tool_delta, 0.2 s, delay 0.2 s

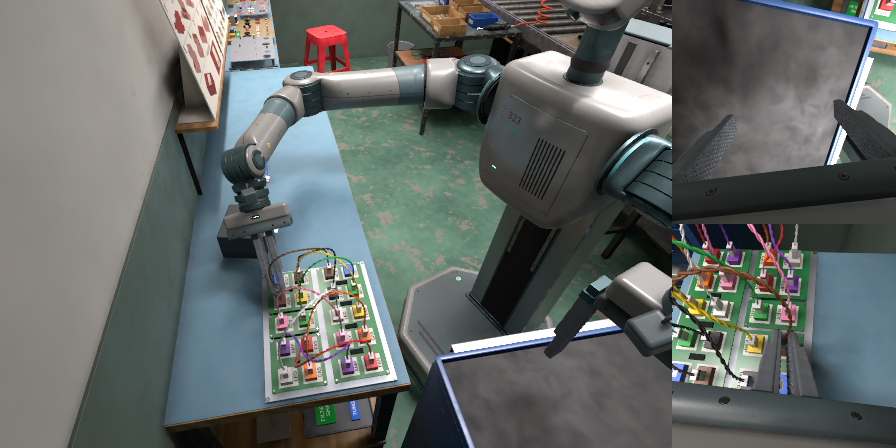R -129 639 472, 23 78 -58, -97 17 -16, 8. L 309 446 170, 0 100 0, -47 0 88, 128. Base. Camera 1509, -1 70 72, 100 1 0

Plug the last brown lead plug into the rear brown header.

R495502507500499500492 L500500500 B500500500
